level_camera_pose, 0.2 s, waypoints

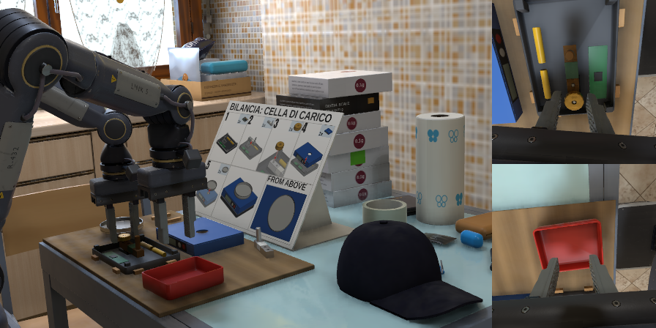R -140 357 1175, 0 100 0, -82 0 -58, 40. L -272 417 1383, 0 100 0, -90 0 -43, 33. Base. Camera 465, -1 20 98, 100 5 0
R465589544500600500418500442040 L432604596500600500410500457033 B500500500

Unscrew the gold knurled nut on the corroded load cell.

R465589544500600500418500443040 L432604596500600500400500504033 B500500499
